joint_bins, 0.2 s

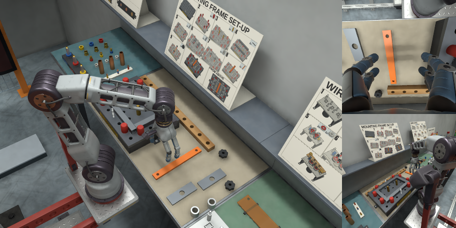R joints 35 -19 124 0 76 -124, 539 -157 103, -1 0 -100, 2 100 0, 93, tips 18 -53 147, 18 57 147, -18 55 147, -18 -57 147. Torso joints 178. Base. Camera 86 -825 1161, 40 55 -73, 81 -59 0

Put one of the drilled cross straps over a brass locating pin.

144 133 127 129 123 112 171 128 130 128 128 127 128 128 126 128 128 131 128 128 128 128 128
